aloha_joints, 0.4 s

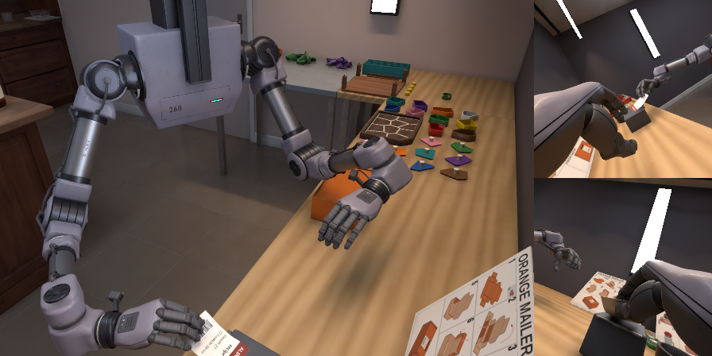R joints 16 30 80 124 -59 -74, 574 -240 935, 39 79 -47, 42 30 86, 0, tips 15 42 124, 21 53 125, 5 54 125, -12 57 121, -29 50 109. L joints 28 9 96 78 -89 -45, 555 98 985, 4 -60 -80, -29 76 -59, 47, tips 15 -16 124, 23 -78 125, 5 -78 125, -14 -78 121, -35 -78 109. Torso joints 439. Base. Camera 1061 -382 1551, -73 45 -51, 53 85 0
[0.492, 0.157, 1.684, 1.366, -1.546, -0.784, 0.49, 0.015, -0.016, 0.124, 0.023, -0.078, 0.125, 0.005, -0.078, 0.125, -0.014, -0.078, 0.121, -0.035, -0.078, 0.109, 0.278, 0.526, 1.399, 2.166, -1.036, -1.284, 0.00, 0.015, 0.042, 0.124, 0.021, 0.053, 0.125, 0.005, 0.054, 0.125, -0.012, 0.057, 0.121, -0.029, 0.050, 0.109, 0.439, 0.000, 0.000, 0.000]

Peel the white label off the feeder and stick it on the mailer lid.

[0.493, 0.157, 1.683, 1.365, -1.546, -0.784, 0.50, 0.015, -0.015, 0.124, 0.024, -0.079, 0.125, 0.005, -0.078, 0.125, -0.013, -0.078, 0.121, -0.035, -0.078, 0.109, 0.154, 0.746, 1.725, 2.283, -0.830, -1.091, 0.00, 0.016, 0.046, 0.123, 0.021, 0.050, 0.124, 0.005, 0.053, 0.125, -0.012, 0.058, 0.121, -0.029, 0.051, 0.109, 0.439, 0.000, 0.000, 0.000]
